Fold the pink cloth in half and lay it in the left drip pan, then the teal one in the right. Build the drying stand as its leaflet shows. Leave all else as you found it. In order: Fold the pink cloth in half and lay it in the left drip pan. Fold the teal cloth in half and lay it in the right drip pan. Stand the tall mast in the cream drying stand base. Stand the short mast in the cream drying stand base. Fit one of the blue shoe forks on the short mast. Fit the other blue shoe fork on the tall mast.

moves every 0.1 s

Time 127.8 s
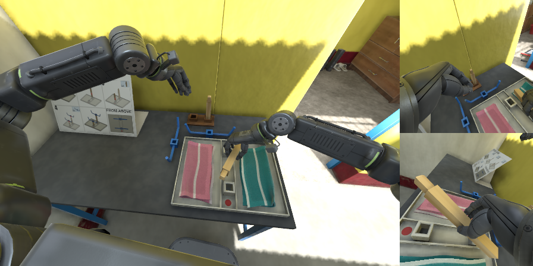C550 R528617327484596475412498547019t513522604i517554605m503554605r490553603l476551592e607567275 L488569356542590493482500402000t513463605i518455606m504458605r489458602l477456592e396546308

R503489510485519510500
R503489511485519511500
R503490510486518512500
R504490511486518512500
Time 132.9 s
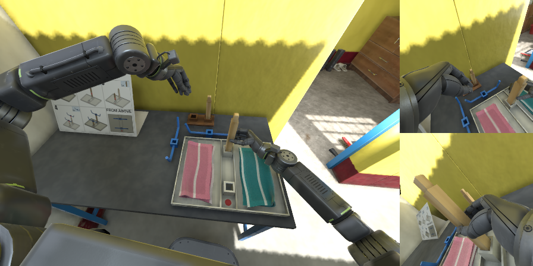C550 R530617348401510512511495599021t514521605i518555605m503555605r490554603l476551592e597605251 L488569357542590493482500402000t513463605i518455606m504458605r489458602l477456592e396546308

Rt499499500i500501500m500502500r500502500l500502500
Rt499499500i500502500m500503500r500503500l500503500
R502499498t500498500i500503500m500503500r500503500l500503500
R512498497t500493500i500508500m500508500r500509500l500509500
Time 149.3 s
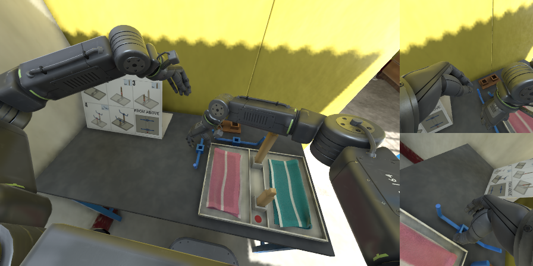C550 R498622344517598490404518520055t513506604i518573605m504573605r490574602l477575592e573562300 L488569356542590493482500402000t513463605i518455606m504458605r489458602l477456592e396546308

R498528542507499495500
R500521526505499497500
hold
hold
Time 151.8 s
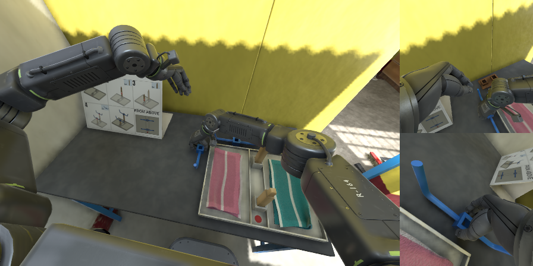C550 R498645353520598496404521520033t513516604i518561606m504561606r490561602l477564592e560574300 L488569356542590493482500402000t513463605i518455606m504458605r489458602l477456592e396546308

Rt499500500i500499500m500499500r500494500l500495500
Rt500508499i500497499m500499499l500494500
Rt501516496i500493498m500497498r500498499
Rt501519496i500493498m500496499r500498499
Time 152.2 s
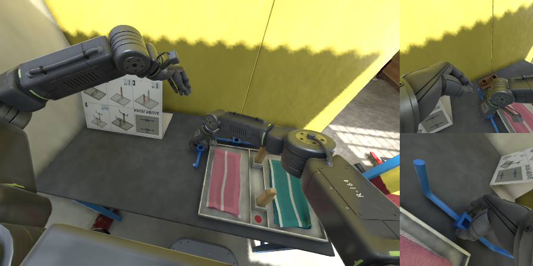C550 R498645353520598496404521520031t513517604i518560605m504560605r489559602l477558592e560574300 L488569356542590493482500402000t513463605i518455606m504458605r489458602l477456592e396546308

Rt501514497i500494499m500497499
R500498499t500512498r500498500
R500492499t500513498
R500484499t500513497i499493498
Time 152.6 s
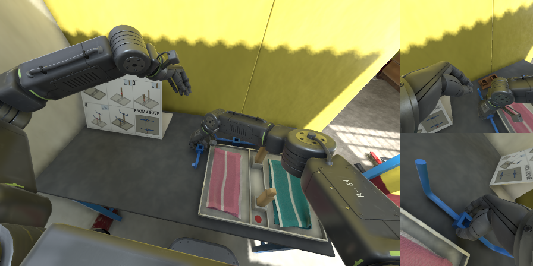C550 R498644353520598496404521520031t513517604i518560605m504561605r489559603l477557592e560574300 L488569356542590493482500402000t513463605i518455606m504458605r489458602l477456592e396546308

R501477499i499492498r501497499
R501474498t500514497m500496499
R501472498
R501473498
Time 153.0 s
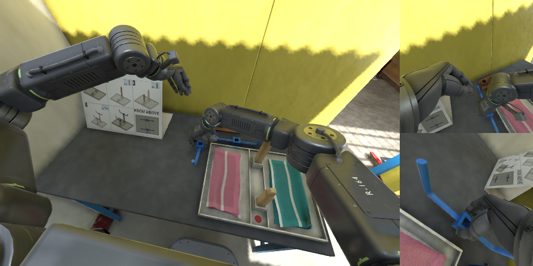C550 R498636353520598497404521520031t513517604i517560605m503560605r490559602l477557592e562570301 L488569356542590493482500402000t513463605i518455606m504458605r489458602l477456592e396546308

R501480499t500516496i500491498
Rt500518496i500490498m500495499r500497499
hold
hold
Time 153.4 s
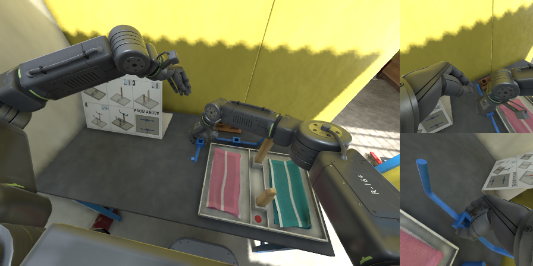C550 R498632353520598496404521520030t513518604i517560605m503560605r489559602l477557592e564568302 L488569356542590493482500402000t513463605i518455606m504458605r489458602l477456592e396546308

hold
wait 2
B499504498
B496513492
B493526484
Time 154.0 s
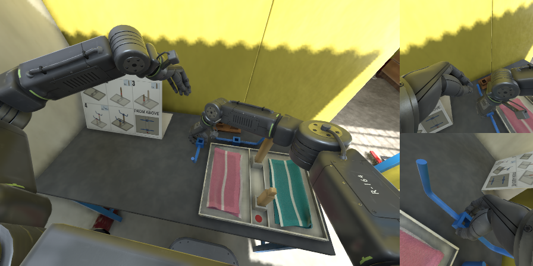C550 R498632353520598496404520520030t513518604i517560605m503560605r489559602l477557592e562568301 L487569356542591493482500402000t513463605i518455606m504458605r489458602l477456592e395546307

R497498498t499517496 B489538476
B487548471
B486553468
B485555467
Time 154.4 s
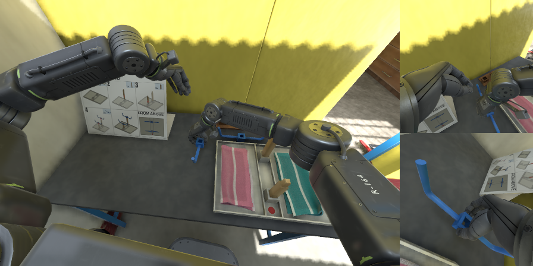C550 R498632353520598497404521520030t513518604i517560605m503560605r489559602l477557592e564568302 L488568356542590493482500402000t513463605i518455606m504458605r489458602l477456592e396546308

B485554467
B487549470
B490541475
B492530481
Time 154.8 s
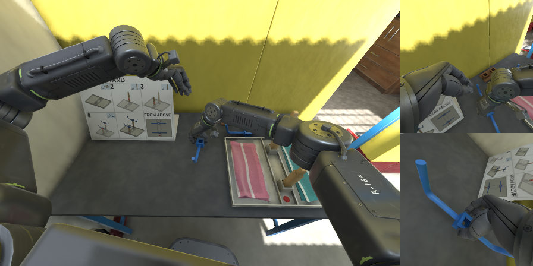C550 R499632353521598496404521520030t513518604i517560605m503560605r489559602l477557592e565568302 L488569356542590493482500402000t513463605i518455606m504458605r489458602l477456592e398546308

B495517489
hold
hold
hold
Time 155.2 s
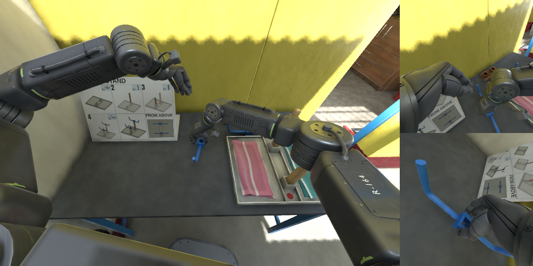C550 R499632353520598496404520520030t513518604i517560605m503560605r489559602l477557592e565568302 L489569356542590493482500402000t513463605i518455606m504458605r489458602l477456592e397546308

hold
hold
hold
hold
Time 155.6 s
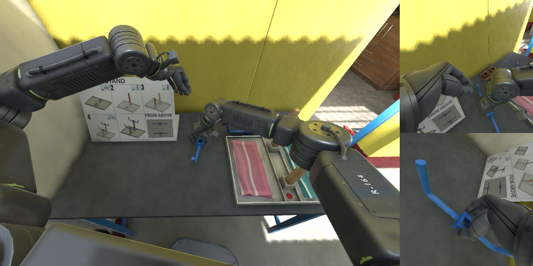C550 R498632353520598496404521520030t513518604i517560605m503560605r489559602l477557592e564568302 L488569356542590493482500402000t513463605i518455606m504458605r489458602l477456592e397546308

Rt498517495
hold
hold
hold
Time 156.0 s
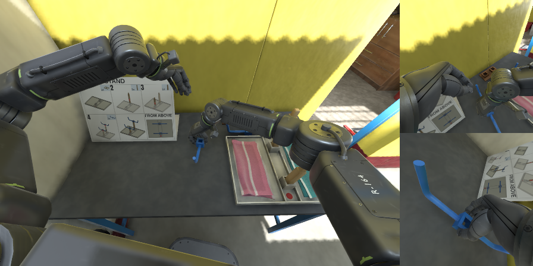C550 R498632353520598496404521520030t511518604i517560605m503560605r489559602l477557592e564568302 L488569356542590493482500402000t513463605i518455606m504458605r489458602l477456592e396546308

hold
Rt501518496i500491498
hold
hold
R507489495500505500500
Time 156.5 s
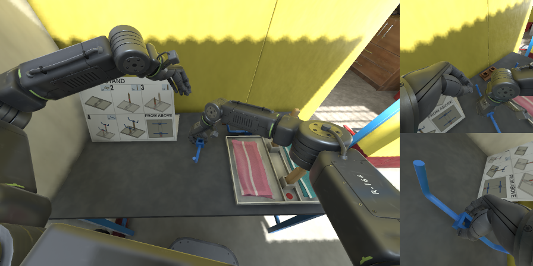C550 R498632353520598496404521520030t512518604i517560605m503560605r489559602l477557592e564568302 L488569356542590493482500402000t513463605i518455606m504458605r489458602l477456592e396546308

R515479492500510500500
R529471486501516501500
R541468480501521501500
R549469476500524501500
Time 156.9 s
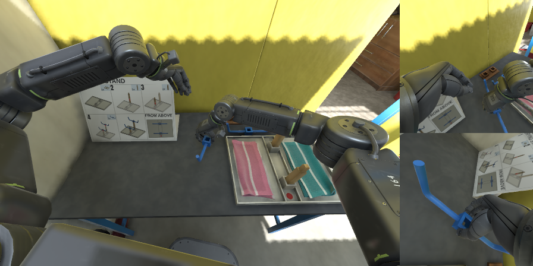C550 R507624349519598494409520537030t512518604i517560605m503560605r489559602l477557592e575563300 L488569356542590493482500402000t513463605i518455606m504458605r489458602l477456592e396546308

R553471474500525501500e559475476
R555474473500525501500
R556475472500525501500
R556476472500525501500t502518495
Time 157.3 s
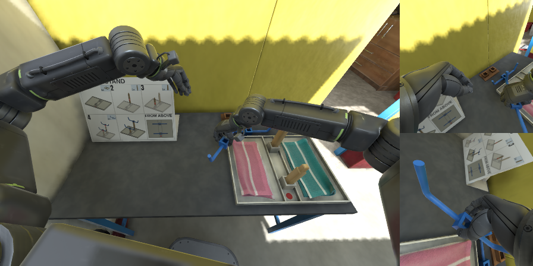C550 R524616341515598490422518560030t512518604i517560605m503560605r489559602l477557592e594556291 L488569356542590493482500402000t513463605i518455606m504458605r489458602l477456592e396546308

R556477472500526501500
R556477472500526500500
R557477472500526500500e542486455
R557477472500525500500e538487452
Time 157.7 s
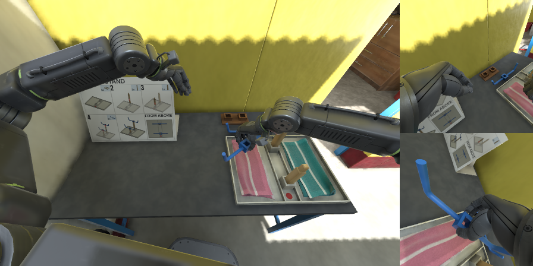C550 R541609332511598487442517579030t513518604i517560605m503560605r489559602l477557592e608551277 L488569356542590493482500402000t513463605i518455606m504458605r489458602l477456592e396546308

R557477472500525500500e535488449
R557477472500525500500e532490446
R557477472501526500500e527492446
R557478472500526500500
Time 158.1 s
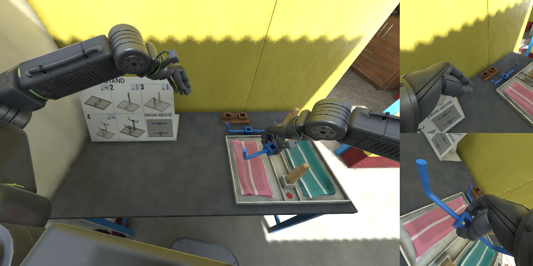C550 R558601323507599485466516593030t513518604i517560605m503560605r489559602l477557592e619548260 L488568356542590493482500402000t513463605i518455606m504458605r489458602l477456592e396546308

R557479472500525500500
R556483472500525499500
R554487473500524499500
R546496477500521499500
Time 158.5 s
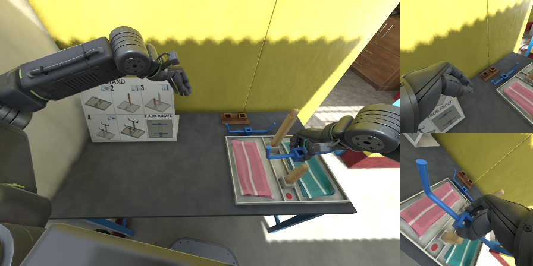C550 R575597315503599485491515598030t513518604i517560605m503560605r489559602l477557592e624548242 L488569356542590493482500402000t513463605i518455606m504458605r489458602l477456592e396546308

R535504482500517499500
R522506489500511499500t500517496
R511504494
hold
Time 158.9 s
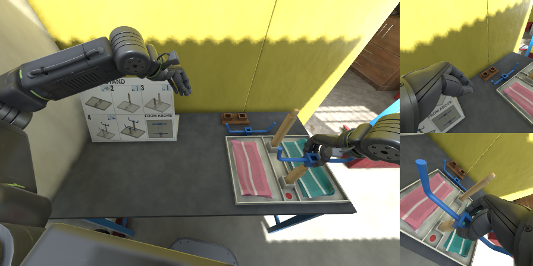C550 R583598312501599485503515599030t513518604i517560605m503560605r489559602l477557592e626549234 L488569357542590493482500402000t513463605i518455606m504458605r489458602l477456592e396546308

hold
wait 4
R498499499
hold
hold
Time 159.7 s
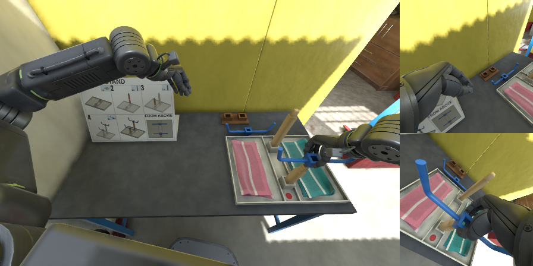C550 R583599312501599485504515599030t513518604i517560605m503560605r489559602l477557592e626549233 L488569357542590493482500402000t513463605i518455606m504458605r489458602l477456592e396546308

hold
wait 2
R499502500500498501500
R499505500500496502500
R499510500500495503500
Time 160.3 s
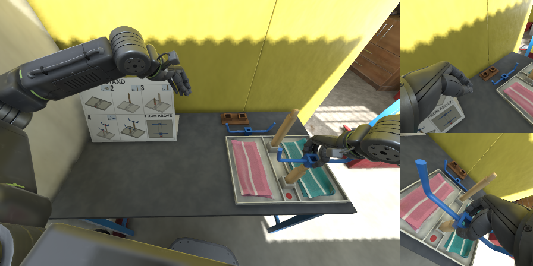C550 R582600312501599485501515599030t513518604i517560605m503560605r489559602l477557592e626549233 L488569357542590493482500402000t513463605i518455606m504458605r489458602l477456592e396546308

R499513499
R499514499
R500513499501499500500
R500515499
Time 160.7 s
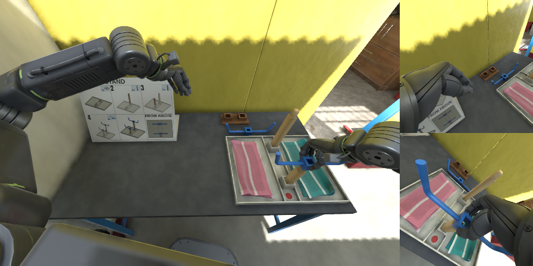C550 R582604312499599485498515599030t513518604i517560605m503560605r489559602l477557592e626550233 L488569357542590493482500402000t513463605i518455606m504458605r489458602l477456592e396546308

R500518499
R499520499
R499520499
R499513499
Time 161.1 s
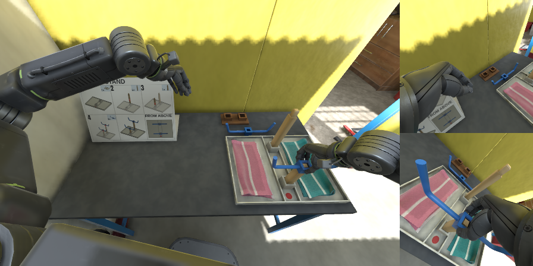C550 R582610312500599485498515599030t513518604i517560605m503560605r489559602l477557592e626551234 L488569357542590493482500402000t513463605i518455606m504458605r489458602l477456592e396546308

hold
hold
hold
R500502499
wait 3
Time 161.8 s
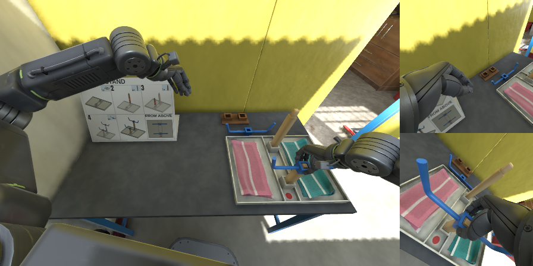C550 R582611312500599485498515599031t513517604i517560605m503560605r489559602l477557592e626552234 L488569357542590493482500402000t513463605i518455606m504458605r489458602l477456592e396546308

R500500499t499509498i500495499m500497499r500499500
Rt500501500i500500501m500500501r500500501
R500499499t500499500i500501500m500501500r500501500l500501500
Rt500499500i500502500m500502500r500502500l500502500
Rt500499500i500502500m500503500r500503499l500503500
R500497499t500498500i500503500m500503500r500503500l500504500
R499486499t500492500i500508500m500508500r500510500l500513500
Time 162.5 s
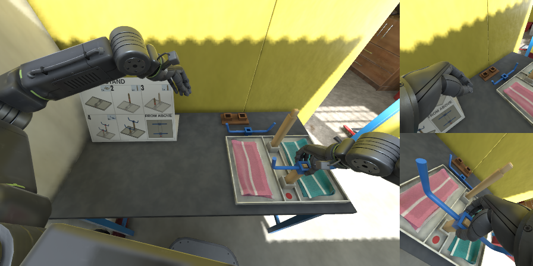C550 R582611312500599485498515599037t513514604i518564606m503564605r489563602l477562592e626552234 L488569357542590493482500402000t513463605i518455606m504458605r489458602l477456592e396546308

R499473499t500491500i500510500m500510500r500511500l500513500
R499461499
R499454499t500506501i500496500m500495500r500495500l500500499
R497447503i500489500m500488500r500488500l500490500
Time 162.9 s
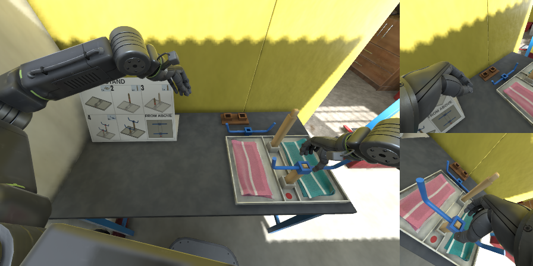C550 R582599312500599485498515599046t513511605i518569606m503568606r489568602l477571592e626550233 L488569357542590493482500402000t513463605i518455606m504458605r489458602l477456592e396546308

R494444508501500500500t500512500i500489500m500488500r500488500l500489500
R489447519t500505500i500495500m500494500r500495500l500496500e496482526
R483454529502500500500t500504500i500496500m500497500r500498500l500497500
R475464542502500500500t500503499i500496499m500498499r500499500
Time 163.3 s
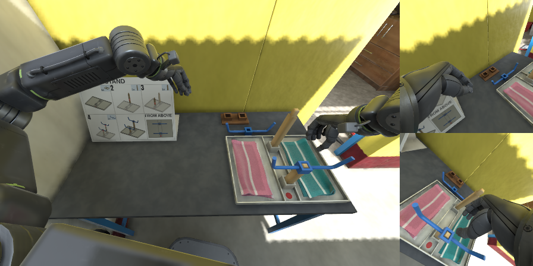C550 R579583319500599487498513599029t513518605i517560606m503559606r489560602l477562592e625545239 L488569357542590493482500402000t513463605i518455606m504458605r489458602l477456592e396546308

R469473552503500500500t501510498i500493499m500497499
R465483558t500501500i500499500m500499500e477477563
R464490562503500500500i500502500m500501500e472480563
R463495563503501500500e467484562
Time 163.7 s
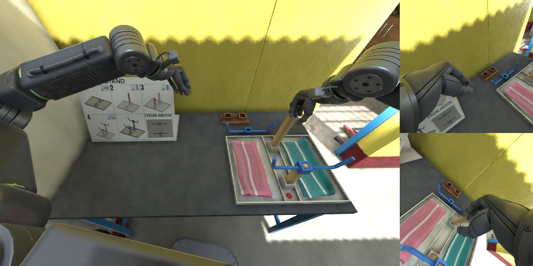C550 R569577337499599488498512599024t513521605i518558605m503558605r489559602l477561592e619538258 L488569356542590493482500402000t513463605i518455606m504458605r489458602l477456592e396546308

R463498563504501500500m500501500e463489560
R463500564504501500500e460495557
R463503563504500500500e456499555
R464509562504500500500e454503551
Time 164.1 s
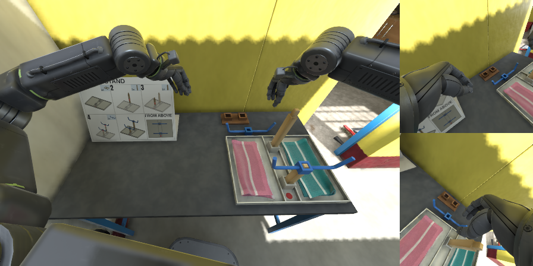C550 R558577358499600491499509600026t513520605i518559605m503559605r489559602l477561592e607535276 L488569356542590493482500402000t513463605i518455606m504458605r489458602l477456592e396546308

R465517560504500500500e453508546
R469528554504500500500e456518540
R473540546504500500500e459528536
R480552535504501500500e469533525
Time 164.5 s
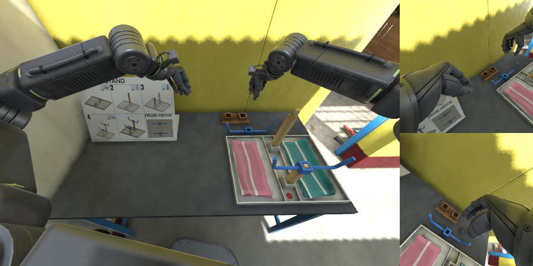C550 R548586375499600494499506600026t513520605i518559605m503559605r489559602l477561592e594539290 L488569356542590493482500402000t513463605i518455606m504458605r489458602l477456592e396546308

R486562525504501500500e475536520
R492570515504501499500e482537513
R496573507504500500500e488538508
R499576502504500500500e491539504
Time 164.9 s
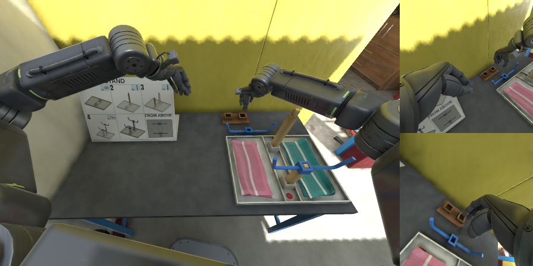C550 R545607381500600497500503600026t513520605i518559605m503559605r489559602l477561592e587550295 L488569356542590493482500402000t513463605i518455606m504458605r489458602l477456592e396546308

R500574499
R501565497503500500500
R501552497
R501533497
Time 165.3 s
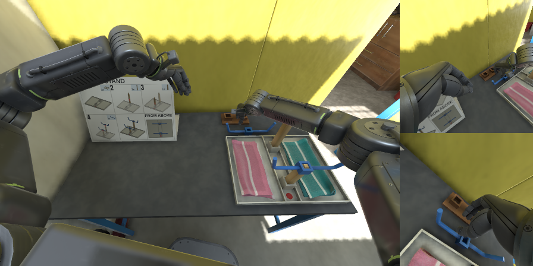C550 R545627381500600499500501600026t513520605i518559605m503559605r489559602l477561592e585561295 L488569356542590493482500402000t513463605i518455606m504458605r489458602l477456592e396546308

hold
hold
R500502498
hold
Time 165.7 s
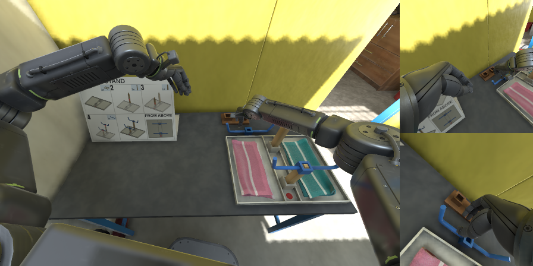C550 R545629380500600500500500600026t513520605i518559605m503559605r489559602l477561592e584563295 L488569356542590493482500402000t513463605i518455606m504458605r489458602l477456592e396546308

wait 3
R501499499
R502499499
hold
hold
